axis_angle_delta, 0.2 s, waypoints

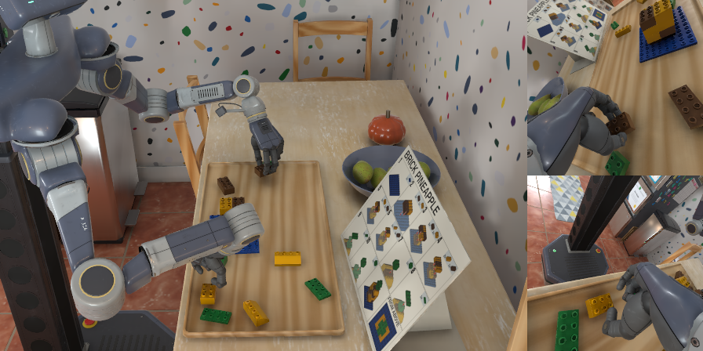R 376 -219 790, 0 0 -100, -69 72 0, 20, tips 17 23 106, 17 72 107, 6 43 74, -10 40 66, -22 39 59. L 505 257 792, 0 0 -100, -52 86 0, 26, tips 15 -26 124, 23 -67 125, 6 -67 125, -10 -40 64, -21 -39 58. Base. Camera 512 -1270 1734, 0 84 -54, 100 -1 -2

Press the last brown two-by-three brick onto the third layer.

right position: 0.0 0.0 0.0; gripper: 2.0; thumb: 0.0 0.1 0.0; index: 0.0 0.0 0.0; middle: 0.0 0.0 0.0; ring: 0.0 0.0 0.0; little: 0.0 0.0 0.0
left position: -0.9 -2.9 2.3; rotation: 0.00 0.00 1.00 11.6; gripper: 1.0; thumb: 0.4 -3.8 -1.7; index: -0.2 2.1 -0.8; middle: -0.1 1.9 -0.8; ring: 0.0 0.0 -0.3; little: 0.1 0.0 -0.2
base: 0.0 0.0 0.0
